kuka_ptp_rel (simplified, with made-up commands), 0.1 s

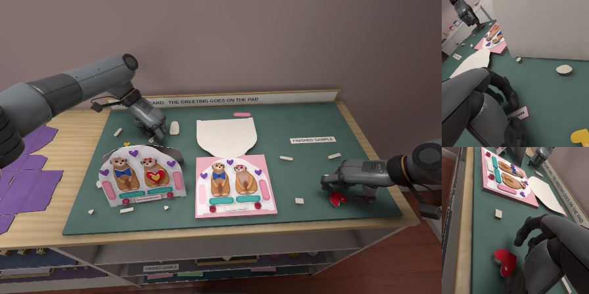R joints 26 116 -54 134 128 -25 -54, 386 -318 39, 0 0 -100, 52 85 0, 30, tips 18 14 108, 27 78 109, 6 44 75, -13 40 66. L joints 70 48 -75 58 127 -81 -98, 607 217 11, -1 1 -100, 41 91 0, 4, tips 18 -30 107, 25 -59 109, 6 -44 66, -13 -42 58. Torso joints 654. Base. Camera 126 -1 553, 63 0 -77, -1 -100 0

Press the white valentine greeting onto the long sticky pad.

R: PTP_REL {A1 0.04, A2 0.12, A3 -0.08, A4 0.02, A5 0.30, A6 0.04, A7 -0.32}
R: GRIP(30.5)
L: PTP_REL {A1 0.36, A2 0.69, A3 0.18, A4 1.38, A5 0.06, A6 -0.26, A7 0.57}
L: GRIP(0.0)
